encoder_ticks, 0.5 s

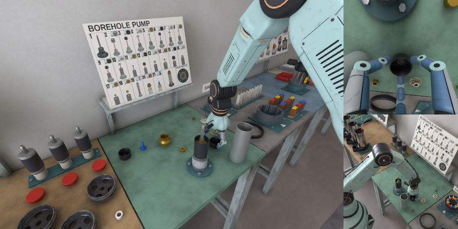R joints 18 35 108 5 29 -3, 430 -153 829, 0 -1 -100, 94 -33 0, 48, tips 0 -32 146, 28 16 146, -27 16 146. Torso joints 269. Base. Camera 75 308 1336, 70 -46 -55, -57 -82 -3
2256,2444,3279,2099,2381,2017,48,0,-32,146,28,16,146,-27,16,146,269,0,0,2048

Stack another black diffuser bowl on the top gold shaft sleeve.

2248,2334,3294,2087,2476,2038,33,0,-31,144,25,15,144,-25,14,143,269,0,0,2048
